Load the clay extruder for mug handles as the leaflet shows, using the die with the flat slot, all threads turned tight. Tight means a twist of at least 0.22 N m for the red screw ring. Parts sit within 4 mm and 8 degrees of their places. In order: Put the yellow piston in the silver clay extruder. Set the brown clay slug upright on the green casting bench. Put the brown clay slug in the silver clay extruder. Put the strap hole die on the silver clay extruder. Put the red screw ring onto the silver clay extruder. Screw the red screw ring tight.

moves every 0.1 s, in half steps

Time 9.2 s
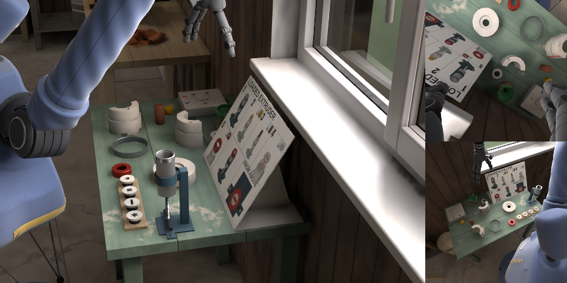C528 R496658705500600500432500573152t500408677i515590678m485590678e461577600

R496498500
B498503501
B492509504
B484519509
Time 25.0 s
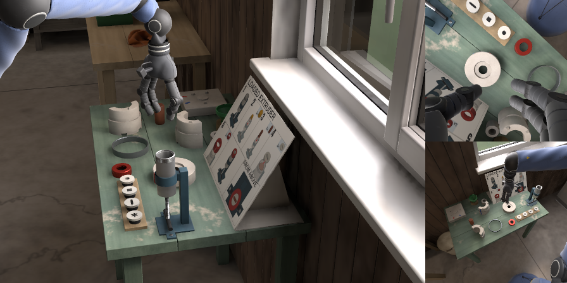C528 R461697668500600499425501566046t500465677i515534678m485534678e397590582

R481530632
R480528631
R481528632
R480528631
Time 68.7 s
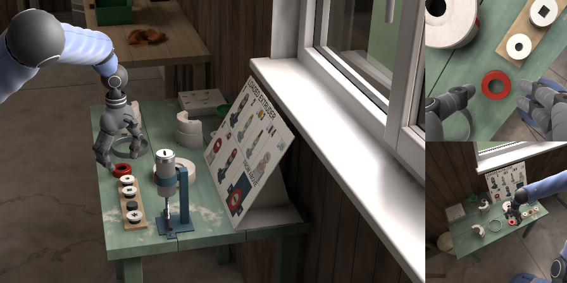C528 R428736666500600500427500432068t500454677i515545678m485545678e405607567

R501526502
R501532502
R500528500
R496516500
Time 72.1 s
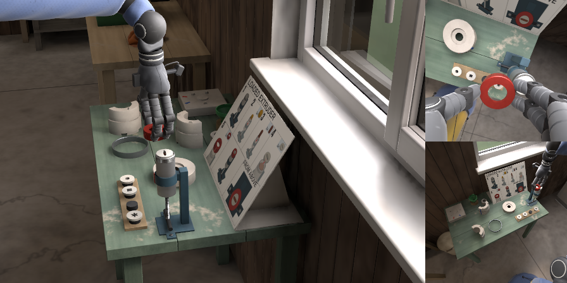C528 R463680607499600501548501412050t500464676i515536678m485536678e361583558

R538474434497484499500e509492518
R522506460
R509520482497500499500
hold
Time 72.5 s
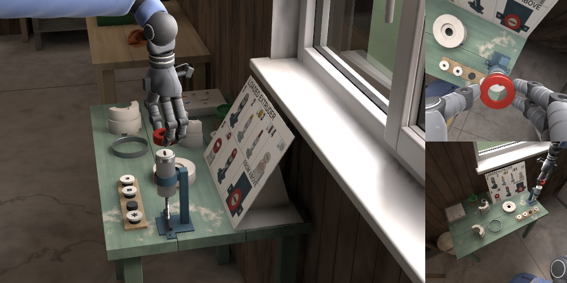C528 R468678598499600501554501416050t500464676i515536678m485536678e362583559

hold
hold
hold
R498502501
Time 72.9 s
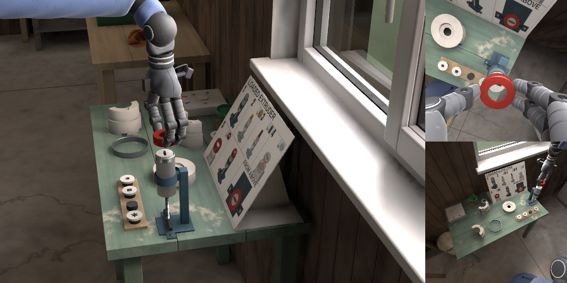C528 R468679597500600500554500416050t500464676i515536678m485536678e362582559

R496506500
R494506501
R496506500
R496508502
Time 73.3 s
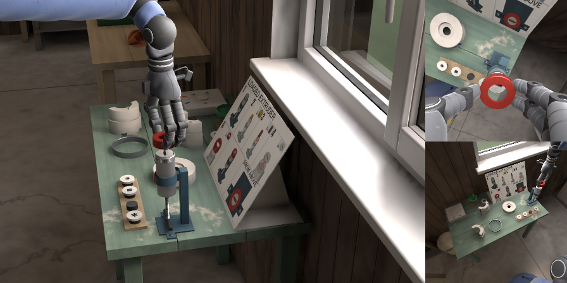C528 R468681598500600500554500416050t500464676i515536678m485536678e362583558

R498510501
R497508499
R497508499
R496508500
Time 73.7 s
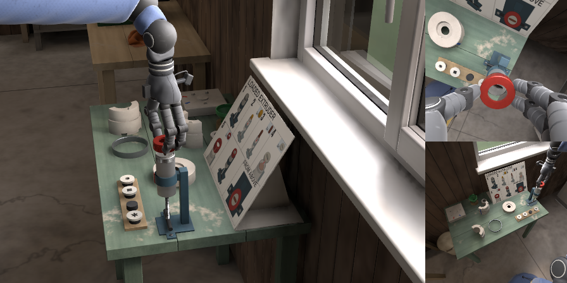C528 R468683597500600500554500416050t500464676i515536678m485536678e363585557

R496508502
R498506501
R497506499
R497508499
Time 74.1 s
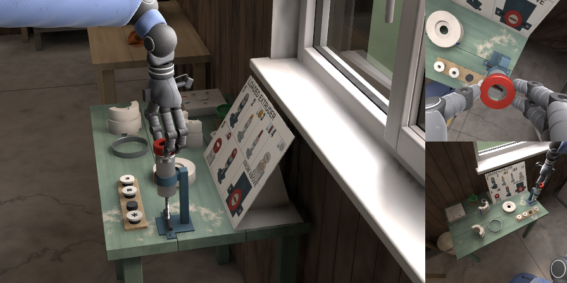C528 R468686598500600500554500416050t500464676i515536678m485536678e364586556

R497508499
R498508501
R498506501
R496508500
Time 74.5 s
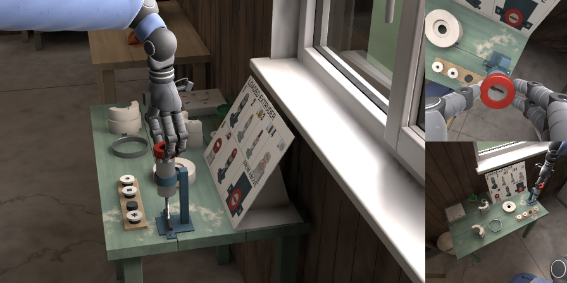C528 R468688598500600500554500416050t500464676i515536678m485536678e364587555

R496508500
R496508500
R498508501
R498496501
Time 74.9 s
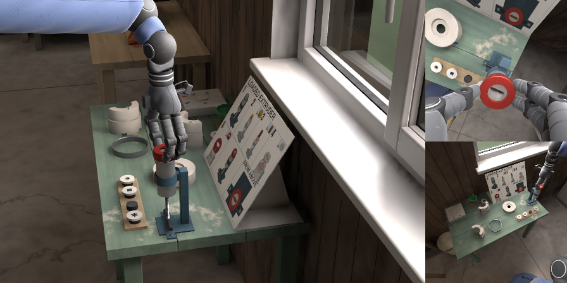C528 R468690597500600500554500416049t500464676i515536678m485536678e365588554

hold
hold
hold
hold
hold
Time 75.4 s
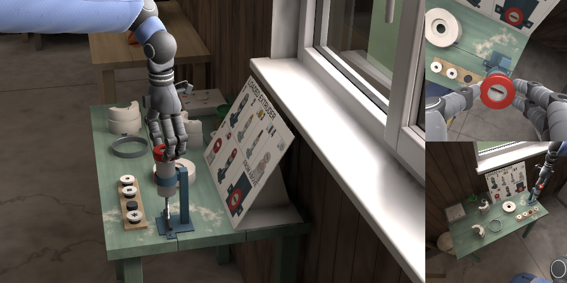C528 R468690597500600500554500416050t500464676i515536678m485536678e365587554

R498498501500516500500
R498500501500536500500t500517496i500486497m500486497
R498500501500564500500t500519495i500484497m500484497
R498500501500586500500i500484496m500484496
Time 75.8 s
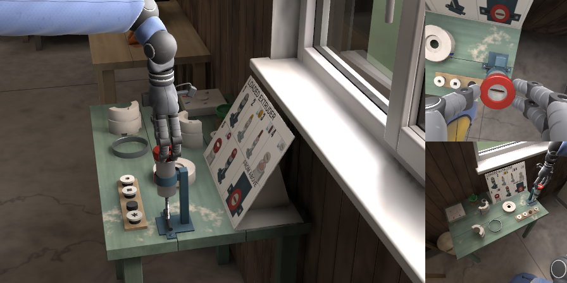C528 R468690598500600500524500403049t500464676i515536678m485536678e366589553

R500500500500600500500
R500500500500602500500
R500498500500602500500t500520495
R500498500500600500500
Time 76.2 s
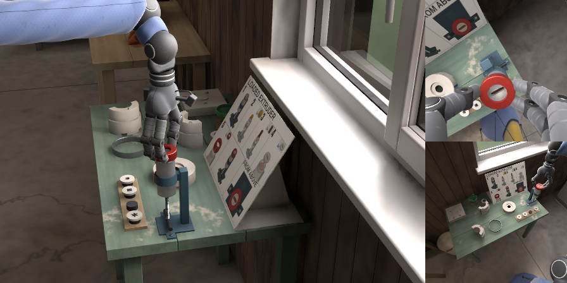C528 R469690597500600500453500412049t500464676i515536678m485536678e369595548

R500498500500600500500
R500500500500598500500
R500500500500592500500e511512495
R498498501500592500500e502496504
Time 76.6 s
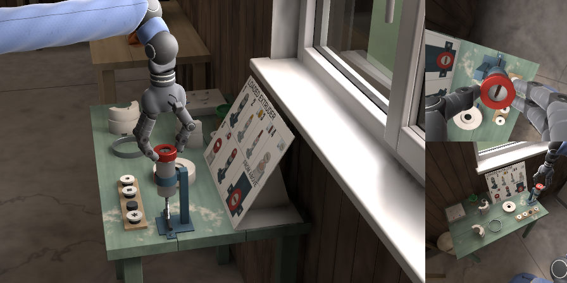C528 R469690597500600500407500463049t500465676i515536678m485536678e371599545

R497498499500590500500
R497500499500592500500
R497500499500592500500e503498505
R497498499500594500500e499490512
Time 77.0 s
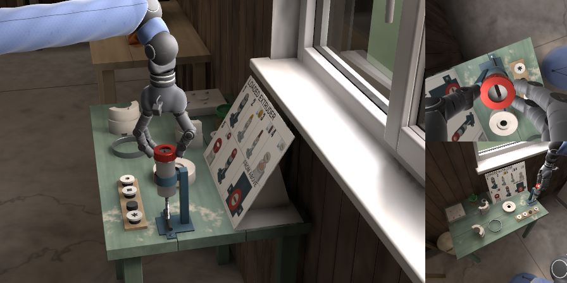C528 R469690597500600500404500528049t500464677i515536678m485536678e371599545

R497498499500596500500
R497500499500598500500e513518489
R497500499500598500500e503496505
R496498500500594500500
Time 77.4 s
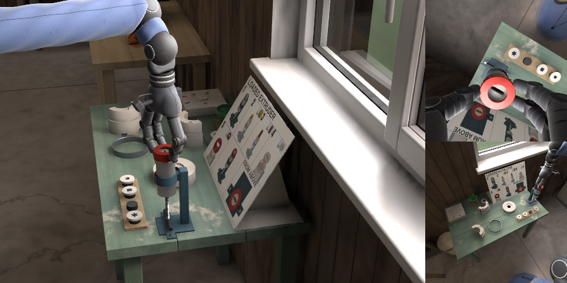C528 R469690597500600500445500584049t500464677i515536678m485536678e370599545

R496498502500590500500e510512493
R497500499500590500500e512516492
R497498499500590500500e502494508
R496498502500594500500e501496506
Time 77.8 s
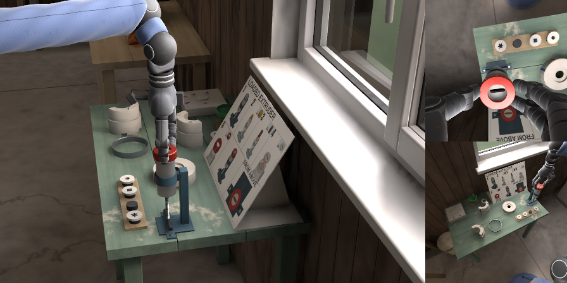C528 R468690597500600500508500600049t500464677i515536678m485535677e370599545

R496498502500598500500
R498500501502594499500e504504498
R496498502502592499500e498492505
R496498502500590500500
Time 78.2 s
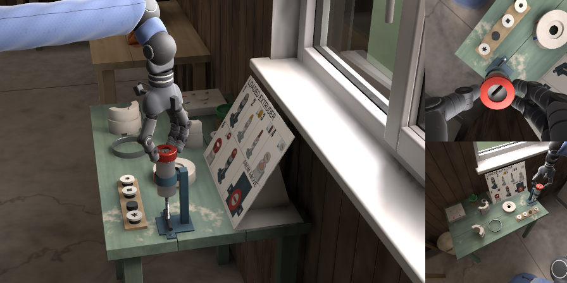C528 R468690597500600500569500572049t500464677i515535677m485535677e370598545

R498500501500590500500
R498498501502592499500e505506497
R496498502502590499500e497490508
R496498502500590500500
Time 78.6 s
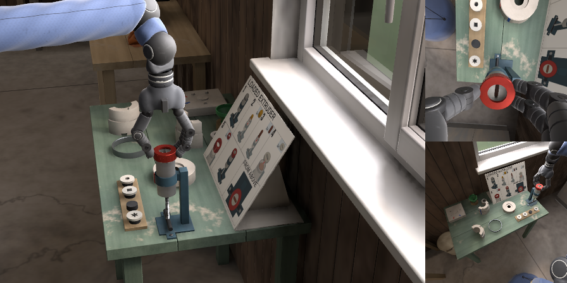C528 R468690597500600500599500515049t500464677i515535677m485535677e370598545

R499498503500590500500
R499498503502590499500e515526486
R498498501502584499500e505508497
R498498501500552500500
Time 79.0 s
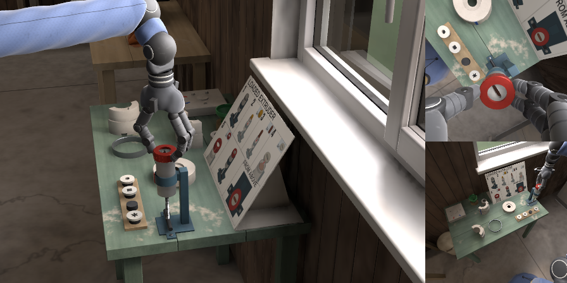C528 R468690597500600500590500456049t500464677i515535677m485535677e371601543

hold
R498498501
hold
Rt500514496i500489498m500489498
Rt500504499i500497499m500497499e499492507
